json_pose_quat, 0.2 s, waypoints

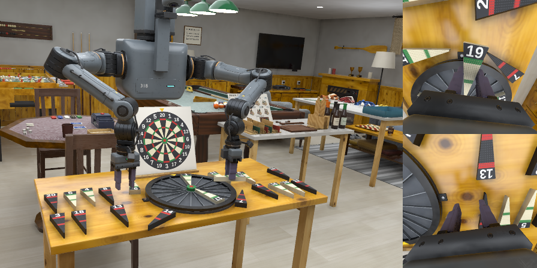R 463 -269 73, 1 0 -100, 10 -99 0, 43. L 490 180 71, 4 -1 -100, 99 -17 4, 30. Base. Camera 1705 -656 586, -85 48 -23, 47 88 7
{"right": {"position": [0.463, -0.269, 0.073], "rotation": [0.002, -0.999, -0.052, -0.003], "gripper": 0.043}, "left": {"position": [0.490, 0.180, 0.071], "rotation": [0.017, 0.763, 0.646, 0.009], "gripper": 0.030}, "base": [0.000, 0.000, 0.000]}

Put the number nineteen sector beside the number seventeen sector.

{"right": {"position": [0.441, -0.335, 0.071], "rotation": [0.001, -1.000, -0.030, -0.003]}, "left": {"position": [0.509, 0.133, 0.071], "rotation": [0.017, 0.872, 0.488, 0.018], "gripper": 0.027}, "base": [0.000, 0.000, -0.001]}
